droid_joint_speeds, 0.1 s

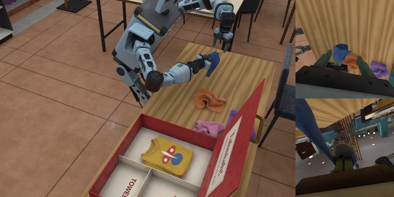R joints 102 54 -88 121 -115 -1 -164, 504 -40 1001, 38 92 -7, -92 39 10, 4. L joints 146 2 -104 65 -56 91 127, 533 -22 1072, -7 -3 -100, 92 -39 -5, 79. Torso joints 383. Base. Camera 785 -1650 2056, -32 67 -67, 90 43 0

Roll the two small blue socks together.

[0.00, 0.00, 0.00, 0.00, 0.00, 0.00, 0.00, 1.00, 0.05, 0.13, 0.02, 0.26, 0.01, -0.05, 0.12, 0.27, 0.000, 0.000, 0.000, 0.00]
